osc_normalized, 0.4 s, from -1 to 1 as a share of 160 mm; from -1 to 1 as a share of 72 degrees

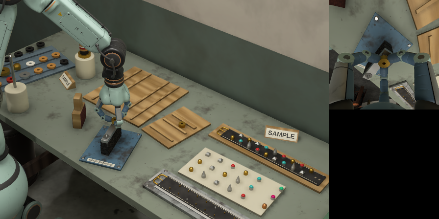R 259 -263 78, -1 1 -100, 44 -90 -1, 18, tips 0 -17 132, 15 8 132, -14 8 132. Base. Camera -756 -1236 1133, 65 49 -58, 62 -78 2

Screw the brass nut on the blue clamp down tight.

[0.000, 0.000, 0.000, -0.002, 0.006, -0.665, 0.95, 0.000, 0.000, 0.000, 0.000, 0.000, 0.000, 0.000, 0.000, 0.000, 0.000, 0.000, 0.000]
